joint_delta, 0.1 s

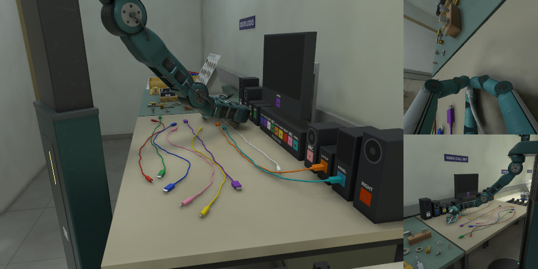R joints 2 36 36 102 -95 73, 552 225 873, 1 89 -46, -1 -46 -89, 5, tips 0 -11 151, 6 4 151, -12 7 152. Torso joints 645. Base. Camera -306 -849 1210, 58 75 -30, 79 -62 -3

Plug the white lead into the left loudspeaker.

R500486549503507534495t500511494i488494493m518489489
